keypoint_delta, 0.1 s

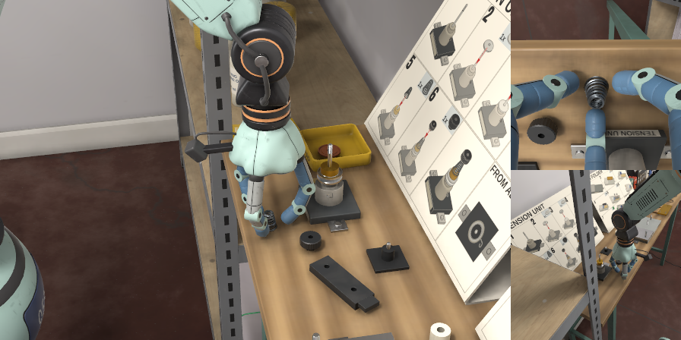R 0 685 901, 0 100 0, 36 0 93, 32, tips 0 -24 146, 21 12 146, -21 12 147. Camera 703, -2 56 83, 100 3 0

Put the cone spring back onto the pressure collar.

R500500500502501504498501496t500502500i499499500m502499500
